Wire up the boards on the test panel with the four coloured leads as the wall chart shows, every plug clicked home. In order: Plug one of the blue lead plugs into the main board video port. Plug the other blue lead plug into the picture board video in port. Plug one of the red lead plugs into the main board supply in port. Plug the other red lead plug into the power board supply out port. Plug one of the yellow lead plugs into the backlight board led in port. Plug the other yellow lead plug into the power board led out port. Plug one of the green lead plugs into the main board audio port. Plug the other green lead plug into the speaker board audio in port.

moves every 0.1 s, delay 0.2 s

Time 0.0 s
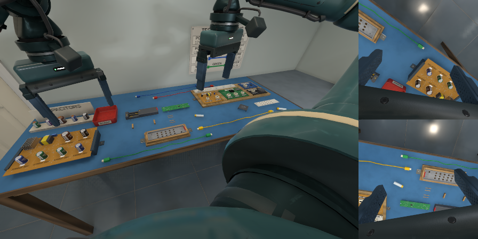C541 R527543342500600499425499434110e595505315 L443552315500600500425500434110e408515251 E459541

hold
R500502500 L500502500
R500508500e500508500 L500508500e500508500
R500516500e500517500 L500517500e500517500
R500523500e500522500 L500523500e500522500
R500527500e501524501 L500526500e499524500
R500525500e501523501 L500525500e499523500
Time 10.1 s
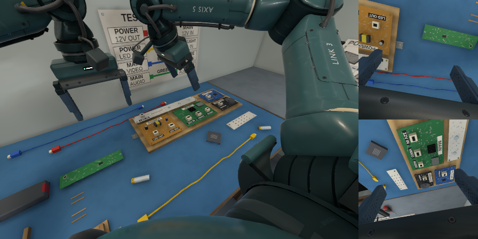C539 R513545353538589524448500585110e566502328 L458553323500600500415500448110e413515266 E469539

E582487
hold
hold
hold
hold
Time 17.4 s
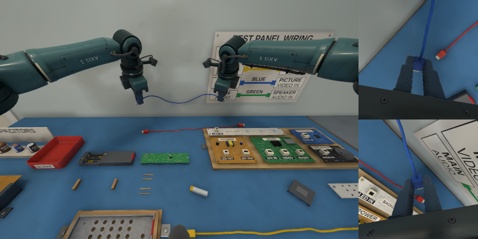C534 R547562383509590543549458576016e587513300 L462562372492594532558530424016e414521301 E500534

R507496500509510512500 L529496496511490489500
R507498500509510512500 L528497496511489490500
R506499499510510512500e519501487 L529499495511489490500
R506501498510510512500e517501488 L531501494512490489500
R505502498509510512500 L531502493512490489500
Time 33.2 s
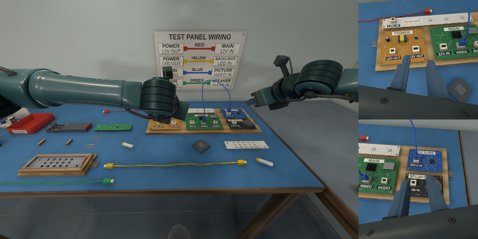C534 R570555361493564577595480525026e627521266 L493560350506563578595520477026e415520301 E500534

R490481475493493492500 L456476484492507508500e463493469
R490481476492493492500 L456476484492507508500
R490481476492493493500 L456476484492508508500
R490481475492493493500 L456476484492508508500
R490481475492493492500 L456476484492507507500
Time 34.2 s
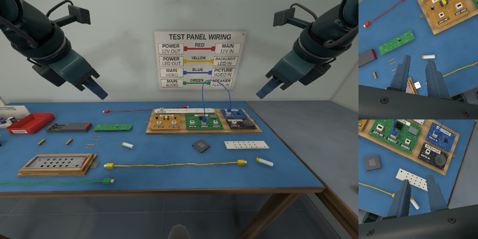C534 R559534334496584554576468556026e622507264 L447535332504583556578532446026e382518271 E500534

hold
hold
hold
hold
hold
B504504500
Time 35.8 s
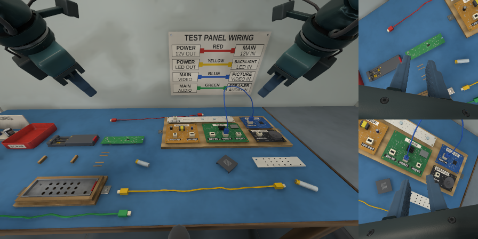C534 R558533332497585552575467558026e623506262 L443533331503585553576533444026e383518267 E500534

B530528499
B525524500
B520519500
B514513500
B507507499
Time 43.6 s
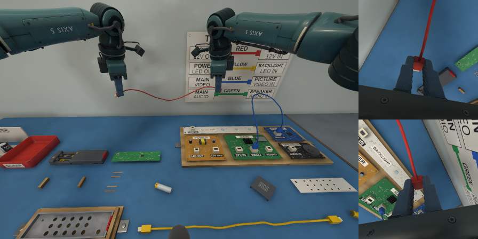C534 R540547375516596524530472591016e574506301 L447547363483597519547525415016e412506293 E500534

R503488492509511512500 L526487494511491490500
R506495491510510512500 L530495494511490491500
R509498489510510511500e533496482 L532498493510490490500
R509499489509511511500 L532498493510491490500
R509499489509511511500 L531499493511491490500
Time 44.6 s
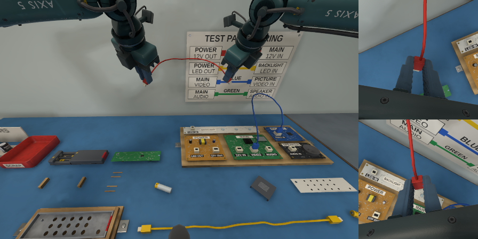C534 R544535365494582557576467556016e602502284 L476535357503583555583529452016e412498287 E500534

R509498489509511511500 L530498492511490491500e518490500
R510498490509511511500 L531498492511490490500e520490501
R510498489510511511500 L531498493511490490500
R510498489510511511500 L530498492511490490500
R510498489509511511500 L530498492511490490500
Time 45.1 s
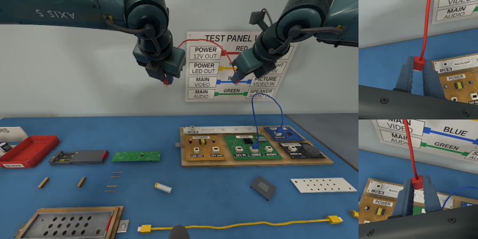C534 R550533359491569571591477534016e614505275 L493534353505569572594521474016e421492286 E500534

R511497489509511511500 L530498492511491490500
R510497489509511511500 L528498493510491491500
R509498489509510510500 L526498493509491491500
R507499492506507507500e507505491 L520498495507493493500
R505499495504505505500e504502494 L513499496505496496500
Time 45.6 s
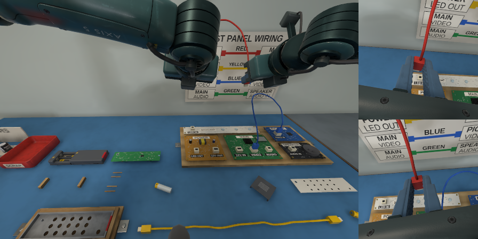C534 R556532353495554584599493510016e622511268 L510533349501552585600507494016e437488288 E500534

Re502500497 L506499498
hold
L500500500500500500500
hold
hold
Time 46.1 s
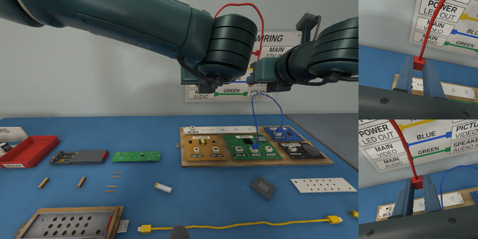C534 R558532351498547588600500502016e624512265 L516532347499546589600500501016e445488287 E500534

hold
hold
B495496500
B486490500
B476482500
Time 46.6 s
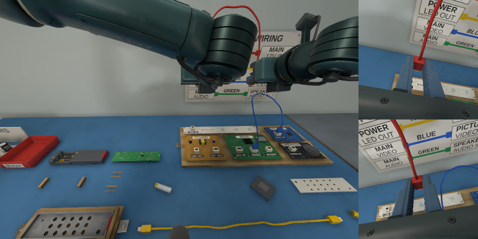C534 R558532351498548588600500502016e624512265 L516532347499545589600500501016e445488287 E500534

B468476499
B462471499
B459469500
B460470500
R500500500 B464474499
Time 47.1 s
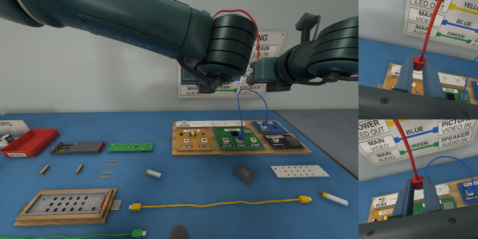C534 R558532351498548588600500502016e624512265 L516532347499546589600500501016e445488287 E500534

B472480499
R499501501500500500500 B482486500
B492494500
hold
hold
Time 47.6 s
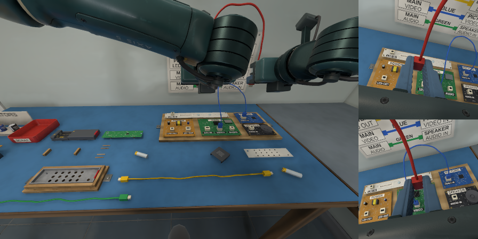C534 R558532351498547588600500502016e624512265 L516532347499545589600500501016e445488288 E500534

hold
hold
hold
hold
hold
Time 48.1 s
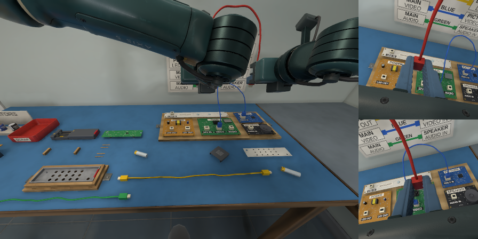C534 R558532351498547588600500502016e624512265 L516532347499545589600500501016e445488287 E500534

hold
R500506500 L500507500
R499513500 L499516501
R499524500 L499528502
R498532499 L498538502
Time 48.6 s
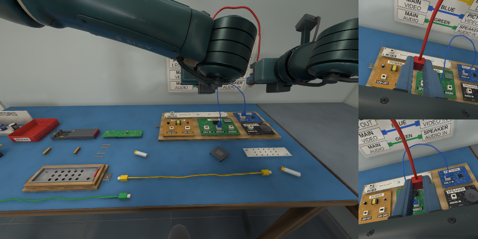C534 R558533351498547588600500502016e624513265 L516533347499546589600500501016e445488288 E500534

R498538499e502511506 L498545502
R498540499500499500500e501511506 L497548502500499500500
R497541499e501513508 L497549502
R498541500e500514510 L498549502e514520514
R497540500e499514511 L498548502e514521513
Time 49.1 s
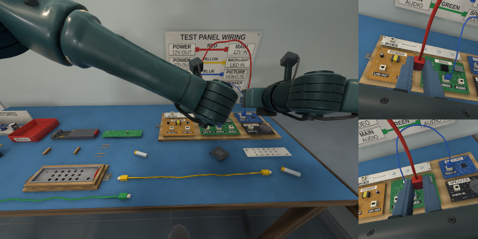C534 R557550351498547588600500502016e625518268 L515554348498545589600500502016e448495294 E500534

R498535499e499513510 L498542501
R499526499e499510507 L498531501
R499517499e499506505 L499520501
R499508500 L499509500
hold
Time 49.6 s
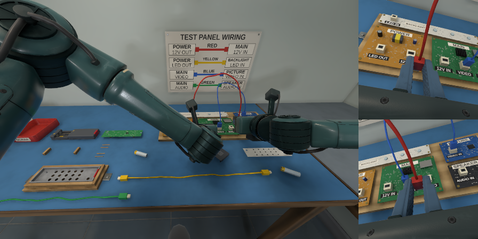C534 R556570351498547588600500502016e624525273 L514577349498545589600500502016e455506301 E500534

L500500500
hold
hold
hold
L498501510
L495501521
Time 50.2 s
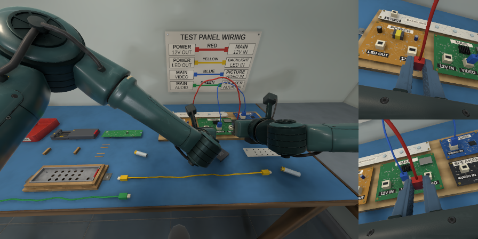C534 R556572351498547588600500502016e624526274 L514579349498545589600500502016e455508302 E500534

L493501528
L493501529
L495504523501499500500
L498506513e502505502
L500507505e503503501
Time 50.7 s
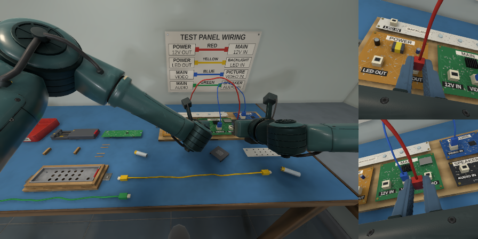C534 R556572351498547588600500502016e624526274 L511580361498545589600500502016e452510303 E500534

R500500499 L500507502e502503501
L500510500
L500511499
L500512500
L500514500
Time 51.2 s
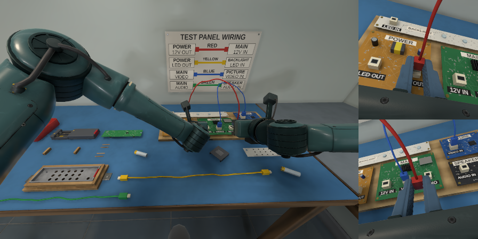C534 R556572351498547588600500502016e624526274 L511584364497544590600500503016e453513305 E500534

L500513500
hold
L500509500497501500500
hold
hold
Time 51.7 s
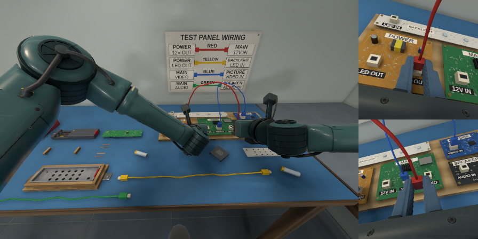C534 R556572351498547588600500502016e624526274 L511586364497543590600500503016e454515305 E500534

hold
hold
L500504500
L500500500
L500499500
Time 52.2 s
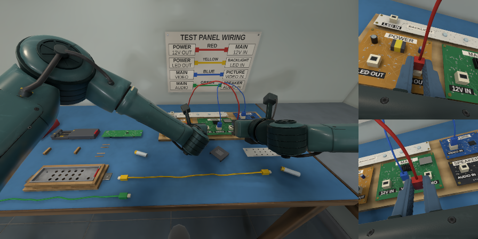C534 R556572351498547588600500502016e624526274 L511585364497543590600500503016e454515305 E500534

hold
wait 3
L500498500
hold
hold
R500500500 L500498500501500500510
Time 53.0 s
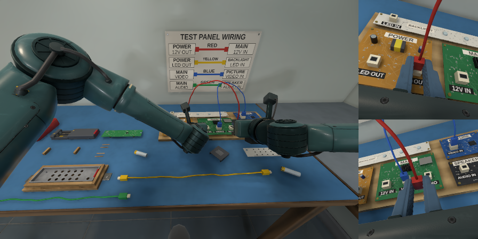C534 R556572351498547588600500502016e624526274 L511585364498546589600500502016e453514305 E500534

hold
hold
hold
L500500497
L500498493
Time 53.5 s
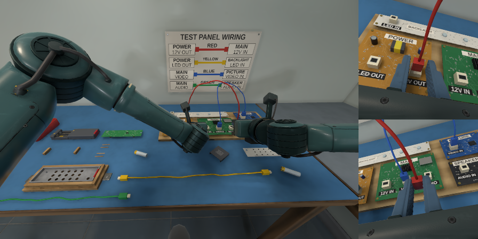C534 R556572351498547588600500502016e624526274 L511585364498545589600500503026e453514305 E500534

R499500500 L499494487
R498501500 L498489480e499486494
R492502500501500500500 L492487477
R483504499 L483486480
R473507499500499500500 L472487486
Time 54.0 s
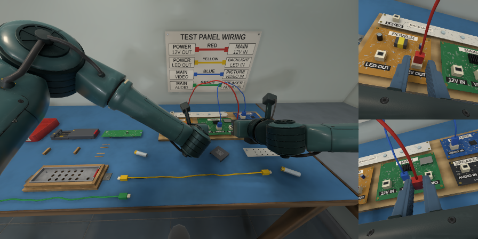C534 R555572351498547588600500502016e624526275 L510581357498545589600500502026e452511304 E500534

R464510499e471495534 L462488491e466483491
R460511499e464495537 L458489494e463484489
R461510499e464499534 L460490496e463488488
R469509498e470502525 L468492497e469492489
R479506499e479502516 L478494498
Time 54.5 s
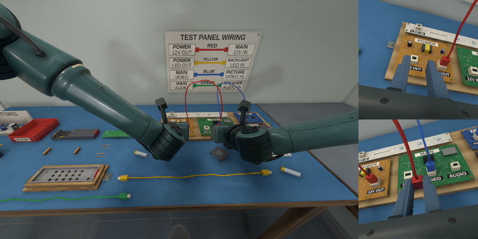C534 R538577350498547588600500503016e611524289 L492575350498545589600500502026e437502299 E500534

R488503499501499501500e489501508 L488496499
L495498500
hold
L500501500
hold
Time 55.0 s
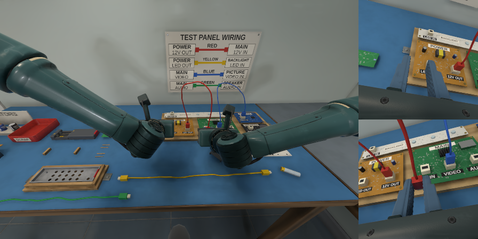C534 R530579349497546589600501503016e601525298 L483572349498545589600500502026e427499295 E500534

hold
hold
R500500501 L500501500
hold
R500500501
hold
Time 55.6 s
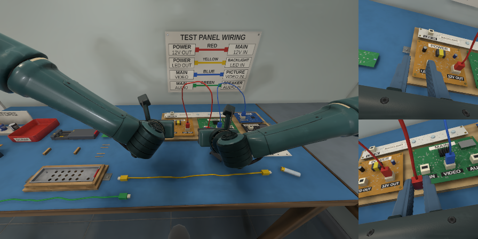C534 R530579350497546589600500503016e601525297 L483572349498545589600500502026e427499295 E500534

hold
R502500510
R504501521499501499500
R506502528
R506502529
R505503523e498501501
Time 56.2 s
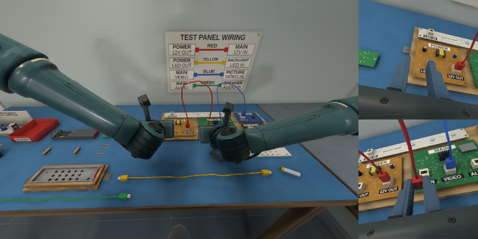C534 R531579354498546589600500503016e601525297 L483573349498545589600500502026e427500295 E500534

R502505514
R500507506
R500509502500501500500
R500510500
R500511500
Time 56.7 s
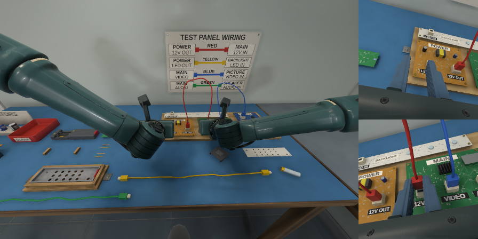C534 R533582365498547588600500503016e601527298 L483573349498545589600500503026e427500295 E500534

R501513500
R501516500
hold
hold
hold
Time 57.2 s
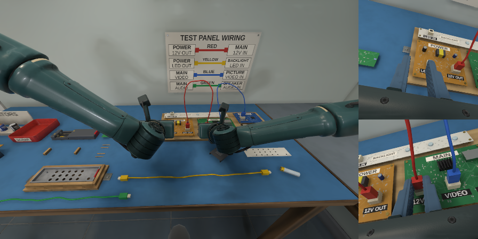C534 R532585365498545590600500502016e600530300 L483573350498545589600500502026e427500295 E500534

hold
hold
R501505500
R501500500
R501499500
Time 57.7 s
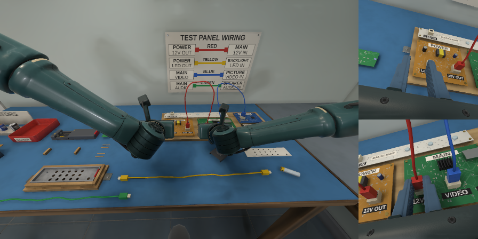C534 R532585365499544590600500502016e600530300 L483573350498545589600500502026e427500295 E500534

hold
hold
hold
hold
hold
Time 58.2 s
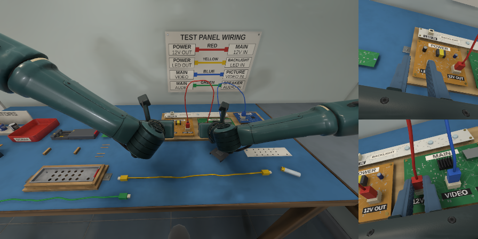C534 R532585365498547588600500502016e600530299 L483572349498545589600500502026e427499295 E500534

hold
R501499500500500500510
hold
hold
R499500499
R499499498
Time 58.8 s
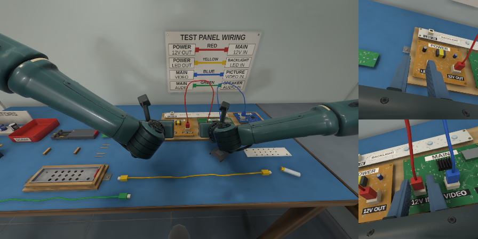C534 R533585365498547588600500502026e601530299 L483573350498545589600500503026e427500295 E500534

R500497493e499494499
R501494487500500499500
R501489479499499499500 L500500499499500501500
R502487474498498498495 L499500497497502502495
R505489475496496495500 L497500493495505504500
